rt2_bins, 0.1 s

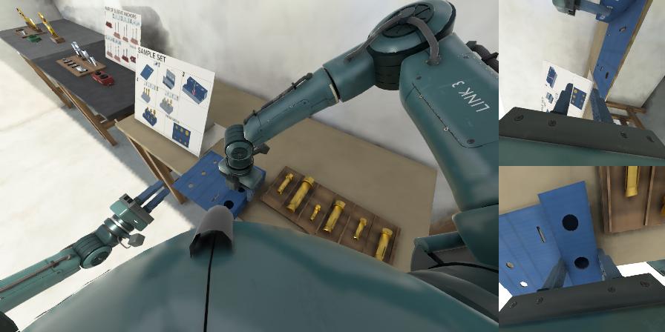R 387 -29 41, 0 1 -100, -68 -73 0, 54. L 421 204 61, 73 -68 0, 0 -1 -100, 34. Base. Head -9 52. Camera 103 -11 523, 62 -9 -78, -15 -99 0

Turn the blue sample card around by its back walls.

0 128 128 128 128 128 128 138 129 129 123 128 128 128 177 128 128 128 128 128
